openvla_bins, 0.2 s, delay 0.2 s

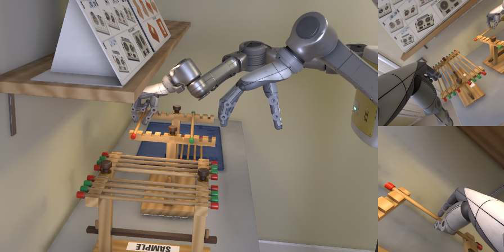R -168 -22 1547, -27 91 32, -96 -27 -5, 5, tips 16 36 135, 17 66 135, 7 48 73, -11 44 65. L 142 -11 1011, -6 95 31, 100 8 -4, 104, tips 9 10 133, 25 -112 135, 6 -113 135, -11 -113 131. Base. Camera 755, 6 -95 -31

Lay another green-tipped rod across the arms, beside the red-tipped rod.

130 120 126 128 128 128 12 128 128 128 127 128 128 129 128 129 128 128 129 128 128 128 128 128 128 255 128 128 128 128 128 128 128 128 128 128 128 128 128 128 128
